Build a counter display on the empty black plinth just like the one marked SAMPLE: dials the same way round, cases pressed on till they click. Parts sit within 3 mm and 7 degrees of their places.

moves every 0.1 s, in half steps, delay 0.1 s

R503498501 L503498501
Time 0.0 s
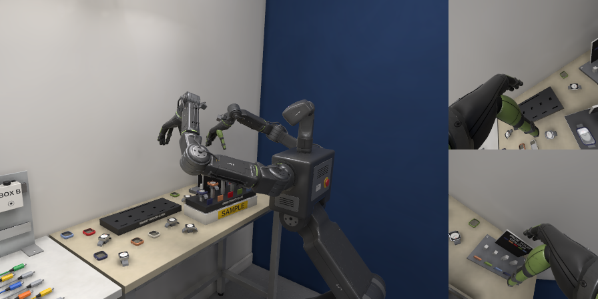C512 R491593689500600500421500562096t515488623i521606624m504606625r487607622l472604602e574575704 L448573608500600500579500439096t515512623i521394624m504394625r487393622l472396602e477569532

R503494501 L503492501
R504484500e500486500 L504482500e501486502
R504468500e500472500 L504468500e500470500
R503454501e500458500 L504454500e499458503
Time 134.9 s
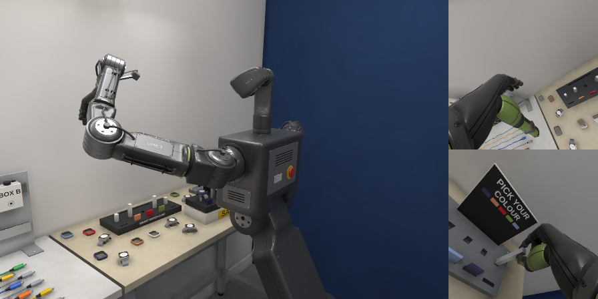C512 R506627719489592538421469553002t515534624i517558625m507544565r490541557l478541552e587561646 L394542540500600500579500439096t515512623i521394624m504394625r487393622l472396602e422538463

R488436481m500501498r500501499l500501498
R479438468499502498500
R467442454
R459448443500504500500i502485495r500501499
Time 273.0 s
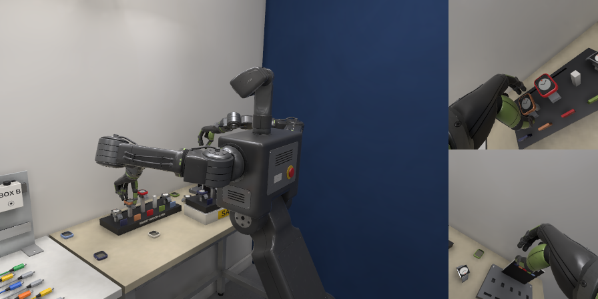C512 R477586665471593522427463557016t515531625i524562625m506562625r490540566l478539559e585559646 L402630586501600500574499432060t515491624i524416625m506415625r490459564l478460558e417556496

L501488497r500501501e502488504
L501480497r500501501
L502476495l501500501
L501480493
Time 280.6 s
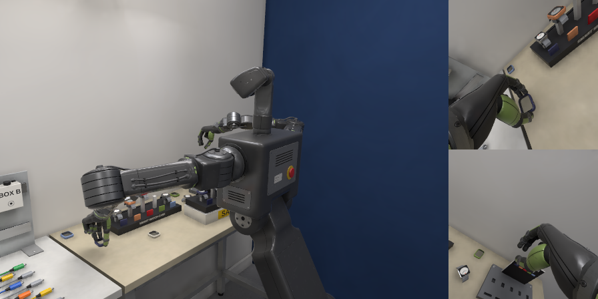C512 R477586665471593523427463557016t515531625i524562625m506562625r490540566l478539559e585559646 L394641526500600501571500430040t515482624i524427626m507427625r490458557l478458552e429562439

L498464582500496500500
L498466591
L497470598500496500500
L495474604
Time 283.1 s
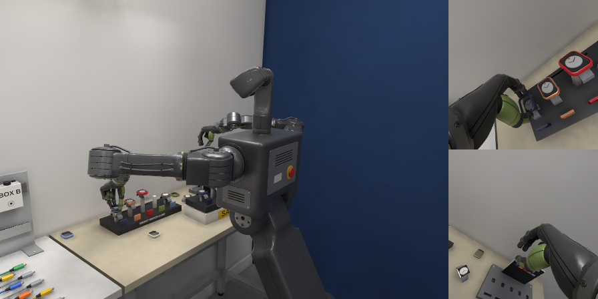C512 R477586665471593523427463557016t515531625i524562625m506562625r490540566l478539559e585559646 L392632574500600501575501434040t515482624i524427626m507427625r490458556l478458551e415561483

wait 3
L500504500497496499500
L500510500496494497500
L500510500
L502506499
L501504497e500498509
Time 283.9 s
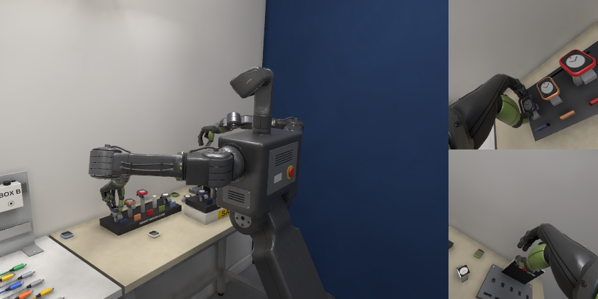C512 R477586665471593522427463557016t515531625i524562625m506562625r490540566l478539559e585559646 L392634574501600499577499436040t515482624i524427626m507427625r490458556l478458551e415562485

L503506496
L501504497
L501506497
hold
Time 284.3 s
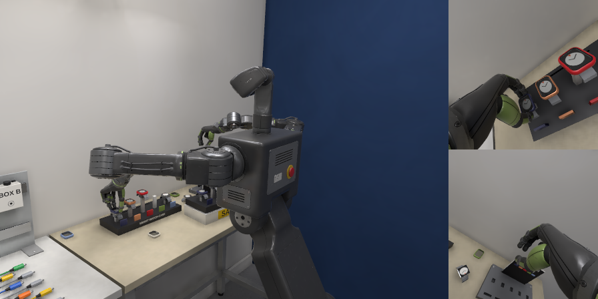C512 R477586665471593523427463557016t515531625i524562625m506562625r490540566l478539559e586559646 L392636574501600499577499436040t515482624i524427626m507427625r490458556l478458551e415562486

hold
hold
L501502497t502474493i498513497m499512497r500500501l501500501
L501506497t504460485i497520494m499519493
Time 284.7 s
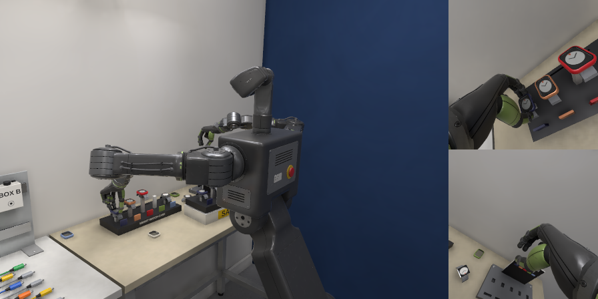C512 R477586665471593523427463557016t515531625i524562625m506562625r490540566l478539559e586559646 L392636574501600499577499436040t515481624i524427626m507427625r490458556l478458551e415562486

L501508497t505456483i497523493m499521492r500499500
L501514497t505455482i497524493m499522492
L501518497l500500499
L501522497i498524493
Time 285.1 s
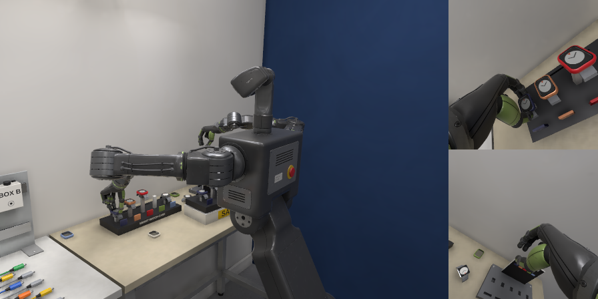C512 R477586665471593523427463557016t515531625i524562625m506562625r490540566l478539559e585559646 L392637574500600500576499436038t515481624i523427625m506428625r490457557l479458551e415563486

L500526496
L500526496i498523493m500522491r500500499
L502528495
L502526495
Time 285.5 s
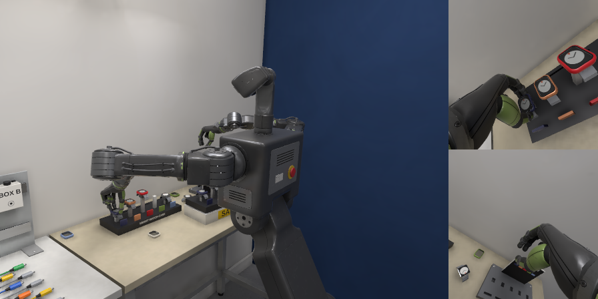C512 R477586665471593523427463557016t515531625i524562625m506562625r490540566l478539559e585559646 L392637575500600500577500436039t515482624i524429625m506429625r490457556l478458551e416563486

L502518495
L501510493
L502504495
L502498495
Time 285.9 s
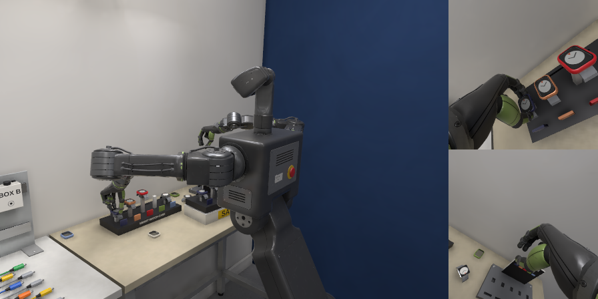C512 R477586665471593522427463557016t515531625i524562625m506562625r490540566l478539559e585559646 L392637575501600499577499436038t515482624i524429625m507429625r490457556l478458551e415563486

L502494495
L502492495
hold
hold
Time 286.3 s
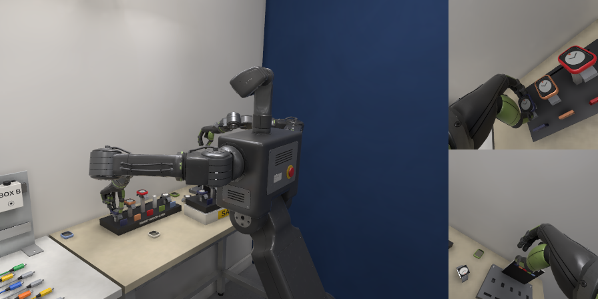C512 R477586665471593523427463557016t515531625i524562625m506562625r490540566l478539559e586559646 L392636574501600499577499436038t515482624i524429625m507429625r490457556l478458551e415563485

hold
hold
L500500500
L500502500
L501504497
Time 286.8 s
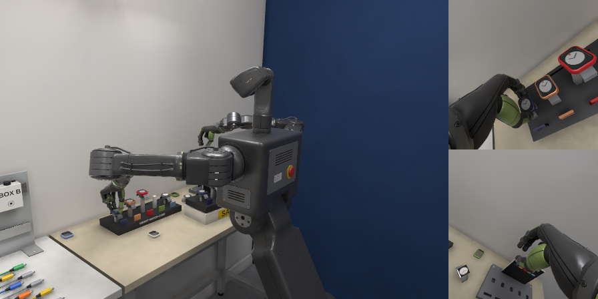C512 R477586665471593523427463557016t515531625i524562625m506562625r490540566l478539559e586559646 L392636574501600499577499436038t515482624i524429625m507429625r490457556l478458551e415563486

hold
L503502496
hold
hold
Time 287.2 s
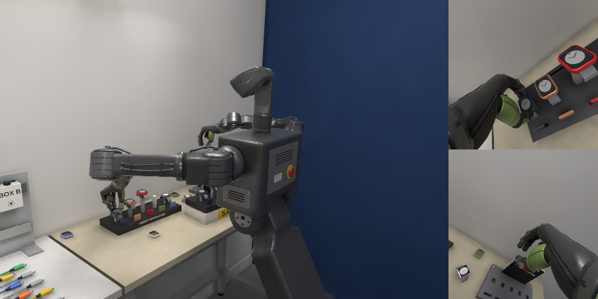C512 R477586665471593523427463557016t515531625i524562625m506562625r490540566l478539559e585559646 L392637574501600499577499436038t515482624i524429625m507429625r490457556l478458551e415563485

hold
Lt502475494i499511498m499511497
Lt500499500i500501500m500501500
Lt500502500i500498500m500498500
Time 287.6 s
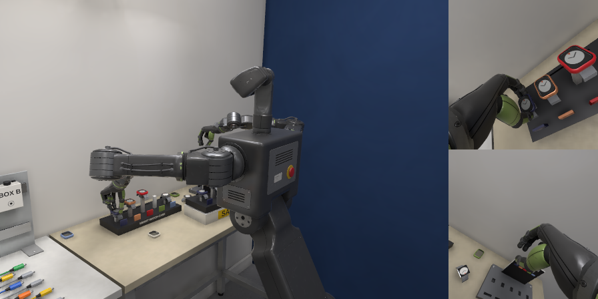C512 R477586665471593523427463557016t515531625i524562625m506562625r490540566l478539559e585559646 L392637574501600499577499436039t515482624i524428625m506428625r490457556l478458551e415563485

Lt500504500i500496500m500496500
L501500497t500509499i500489500m500490500r500501502l500501501
Lt500510499i500487500m500487500r500503503l500502505
Lt500505500i500493500m500492500r500502506l500501504
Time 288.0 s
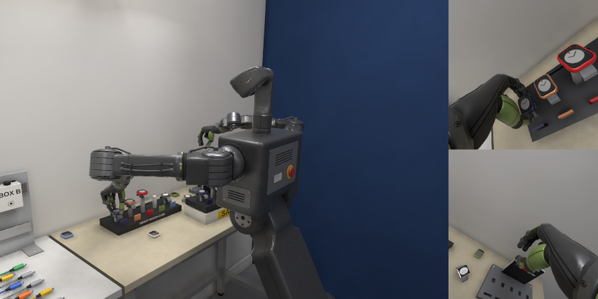C512 R477586665471593522427463557016t515531625i524562625m506562625r490540566l478539559e585559646 L392637574501600499577499436054t515490624i524420625m507421625r490458557l478459551e415563486

Lt500500501m500498500r500501504l501502504
Lt500498500l501501504
Lt500498500r500500502l501501504
Lr500500502
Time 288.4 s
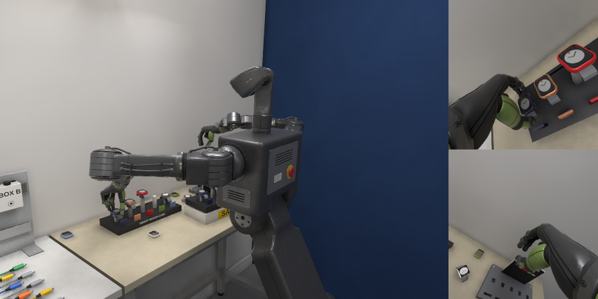C512 R477586665471593523427463557016t515531625i524562625m506562625r490540566l478539559e586559646 L392637574501600499577499436061t515492624i524416625m507416625r490460562l479461557e415563486

Lr500500502
Lr500500502l500500501
L501492497r500500502
L501482497r500500502
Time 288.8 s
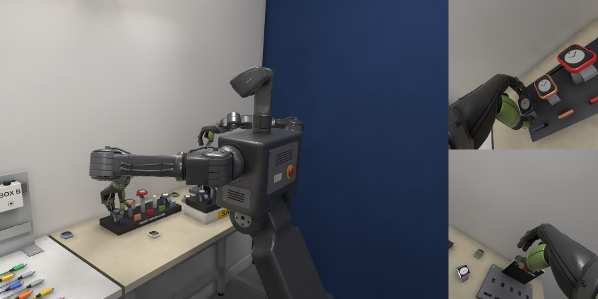C512 R477586665471593523427463557016t515531625i524562625m506562625r490540566l478539559e586559646 L392637574501600499577499436060t515491624i524416625m507416625r490460565l479461559e415563485

L501476497
L499478498e501482502
L496484497e500488504
L495490496
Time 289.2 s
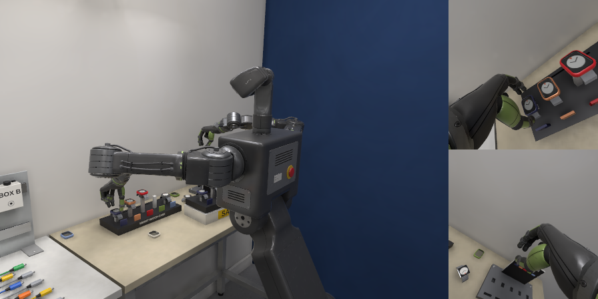C512 R477586665471593522427463557016t515531625i524562625m506562625r490540566l478539559e586559646 L391633574501600499576499436060t515491624i524416625m507416625r490460566l479461560e415560485

L479496486
L455504474
L432514461500498500500
L414522452
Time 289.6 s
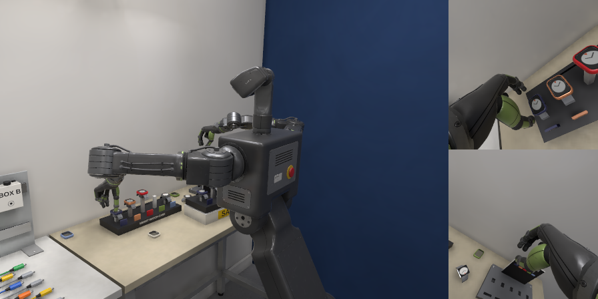C512 R477586665471593522427463557016t515531625i524562625m506562625r490540566l478539559e585559646 L383634570501600499577499436060t515491624i524416625m507416625r490460566l479461560e415561482

L406526450503498501500e499512489
L403526447
L406524450501498502500
L412526451501498502500
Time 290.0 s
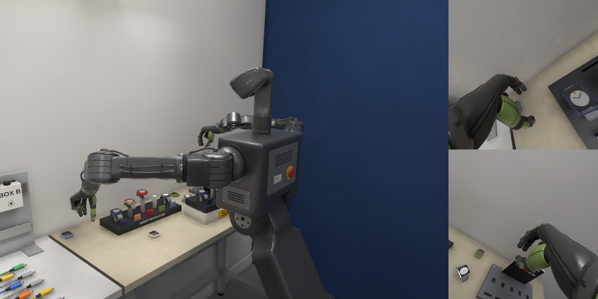C512 R477586665471593523427463557016t515531625i524562625m506562625r490540566l478539559e585560646 L362640559501600500578499437060t515491624i524416625m507416625r490460566l479461560e416565480

L428524461
L449520470501498502500
L470516482
L486512491
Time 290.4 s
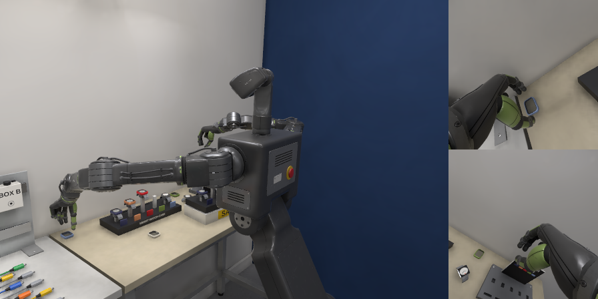C512 R477586665471593523427463557016t515531625i524562625m506562625r490540566l478539559e585560646 L350645553501600500578500438060t515491624i524416625m507416625r490460566l479461560e416571483

L496510497
L501512497
L503510496
hold
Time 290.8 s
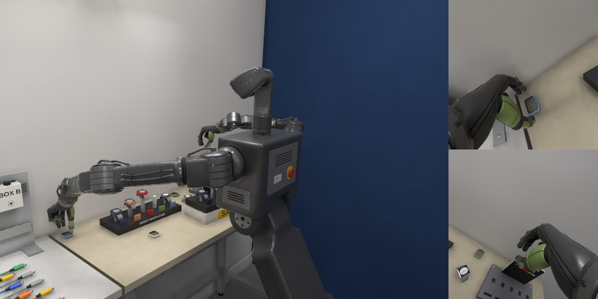C512 R477586665471593523427463557016t515531625i524562625m506562625r490540566l478539559e585560646 L349648552500600500578500438060t515491624i524416625m507416625r490460566l479461560e416573484

hold
hold
L502498499
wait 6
L504496500
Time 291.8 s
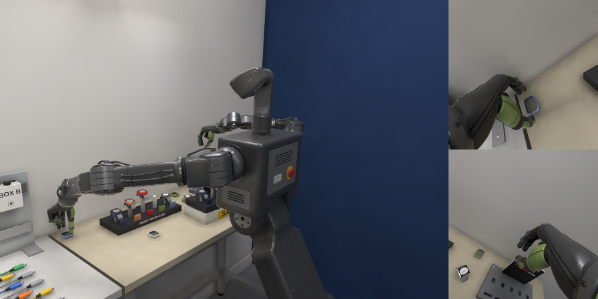C512 R477586665471593523427463557016t515531625i524562625m506562625r490540566l478539559e585560646 L349648552500600500578500438060t515491624i524416625m507416625r490460566l479461560e416573484

hold
hold
hold
L504506498
L504514498502500499500
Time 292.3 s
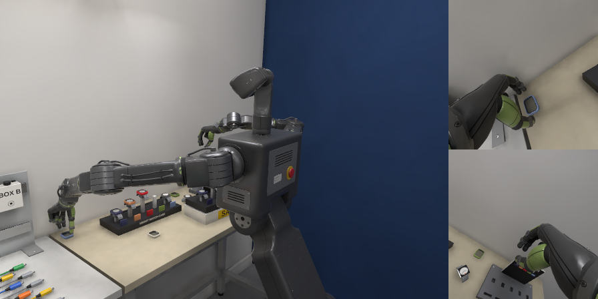C512 R477586665471593523427463557016t515531625i524562625m506562625r490540566l478539559e585560646 L349648553500600500578500438060t515491624i524416625m507416625r490460566l479461560e416574484

L504520498
L502520499
L502516499
L504512498
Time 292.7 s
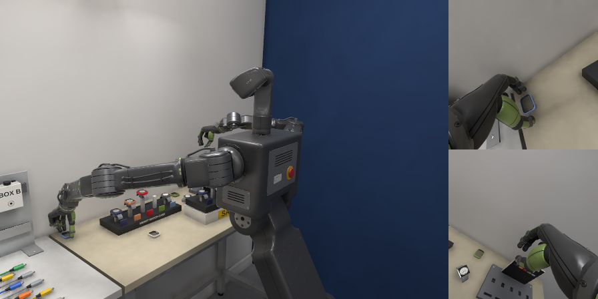C512 R477586665471593523427463557016t515531625i524562625m506562625r490540566l478539559e585560646 L349653553501600501578500438060t515491624i524416625m507416625r490460566l479461560e417577485

hold
hold
Lt500495500i500505500m500505500
L502500499
Lt500495500i500505500m500505500
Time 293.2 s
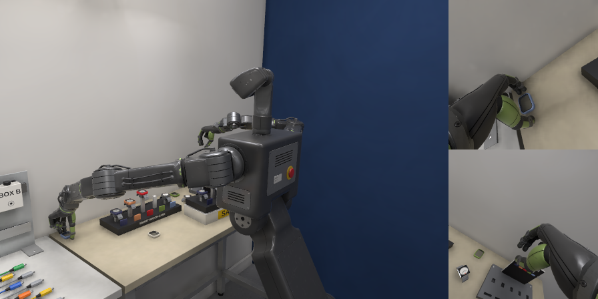C512 R477586665471593523427463557016t515531625i524562625m506562625r490540566l478539559e585560646 L349653553500600501578500438053t515488624i524419625m507419625r490460566l479461560e417577486

Lt500496500i500505500m500505500
Lt500496500i500505500m500505500
Lt500496500i500505500m500505500
Lt500496500i499505500m500505500
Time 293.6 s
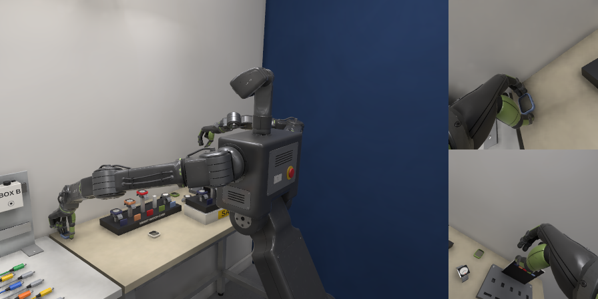C512 R477586665471593523427463557016t515531625i524562625m506562625r490540566l478539559e585560646 L349653553500600501578500438046t515485624i524423626m506425625r490460566l479461560e417577486

Lt500496500i499506500m500505500
Lt500501500i500506500m500499500
Lt500496500i500502500m500501500
Lt501490499i500503499m500503499r500500498l500499498
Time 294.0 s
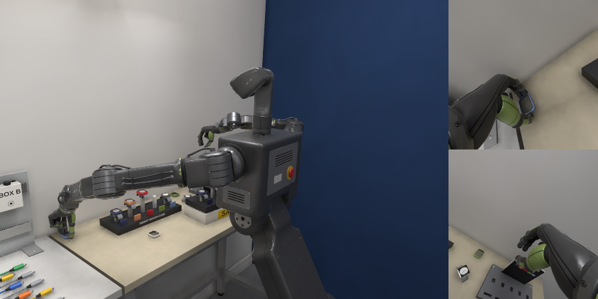C512 R477586665471593523427463557016t515531625i524562625m506562625r490540566l478539559e585560646 L349653553500600501578501438043t515485625i524427626m507426625r490460566l479461560e417577486

Lt501484497i499505498m500507498r500500497l501500497
Lt501484497i499506498l501500497
Lt501484497i499508498m499508498r500500497l501500497
Li499508499r500500497
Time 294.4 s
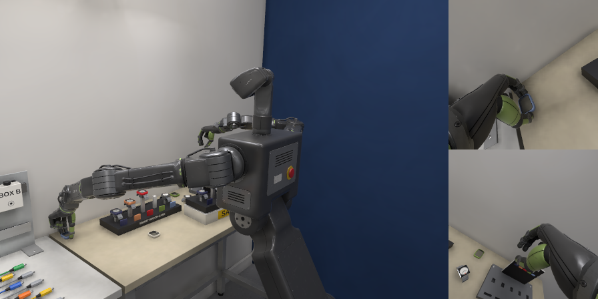C512 R477586665471593523427463557016t515531625i524562625m506562625r490540566l478539559e585560646 L349654553501600501578500438041t515483624i524427625m507427625r490460563l479461557e417577486

Ll500500498
Lr500500497l500500498
L503498496
L503488496r500499497l500499498
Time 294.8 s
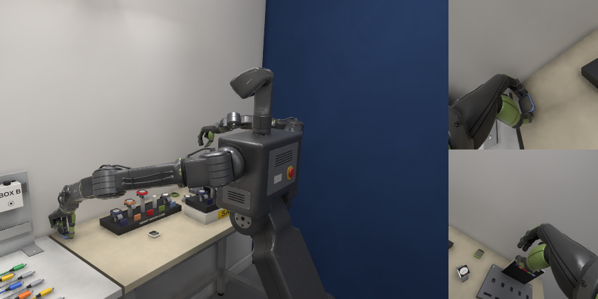C512 R477586665471593523427463557016t515531625i524562625m506562625r490540566l478539559e585560646 L349653553501600501578500438040t515483624i524427625m506427625r491460559l479461554e417577485

L502476499e498480501
L502456499
L506440499r499499499l500499499
L514422497500502500500
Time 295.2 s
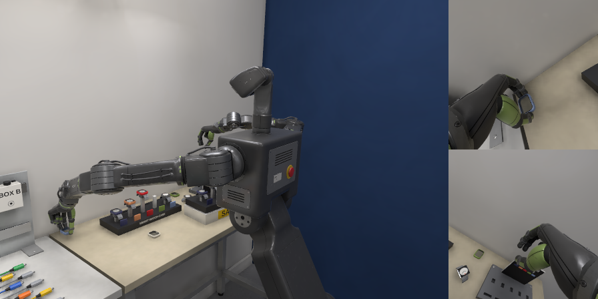C512 R477586665471593523427463557016t515531625i524562625m506562625r490540566l478539559e586559646 L350646553500600501578500438040t515483624i524427625m506427625r490459557l479459552e416571483

L522406500
L532404501r500499499l500499499
L539414502
L550428501e503458471
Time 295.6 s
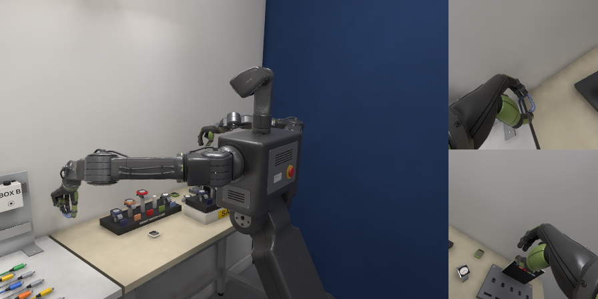C512 R477586665471593523427463557016t515531625i524562625m506562625r490540566l478539559e586559646 L357625553500600501578501437040t515483624i524427625m506427625r490458556l478458551e416561475

L560438503e507458469
L572450503
L581460503499502498500
L588472504
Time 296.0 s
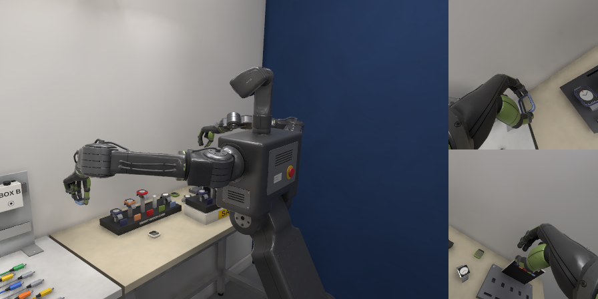C512 R477586665471593523427463557016t515531625i524562625m506562625r490540566l478539559e585559646 L370616554500600501578501437040t515483624i524427625m506427625r490458556l478458551e418554467

L590482505
L597490508500502500500
L604496514
L605498520e498490510
